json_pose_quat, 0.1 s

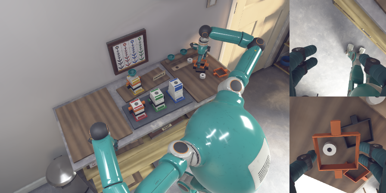R 373 -436 127, 0 -1 -100, 24 -97 1, 66, tips 0 -43 145, 12 41 147, -12 41 147. L 338 416 181, 0 0 -100, 28 -96 0, 70, tips 0 45 145, 12 -43 147, -12 -43 147. Base. Camera -110 589 1117, 46 -45 -77, -76 -64 -8
{"right": {"position": [0.373, -0.436, 0.127], "rotation": [0.003, 0.992, 0.123, -0.002], "gripper": 0.066, "thumb": [0.000, -0.043, 0.145], "index": [0.012, 0.041, 0.147], "middle": [-0.012, 0.041, 0.147]}, "left": {"position": [0.338, 0.416, 0.181], "rotation": [0.001, -0.990, -0.144, -0.001], "gripper": 0.070, "thumb": [0.000, 0.045, 0.145], "index": [0.012, -0.043, 0.147], "middle": [-0.012, -0.043, 0.147]}, "base": [0.000, 0.000, 0.000]}

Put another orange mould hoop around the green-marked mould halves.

{"right": {"position": [0.382, -0.385, 0.141], "rotation": [0.003, 0.983, 0.184, -0.002], "gripper": 0.052, "thumb": [0.000, -0.016, 0.141], "index": [0.012, 0.020, 0.144], "middle": [-0.012, 0.020, 0.144]}, "left": {"gripper": 0.071, "thumb": [0.000, 0.046, 0.145]}}
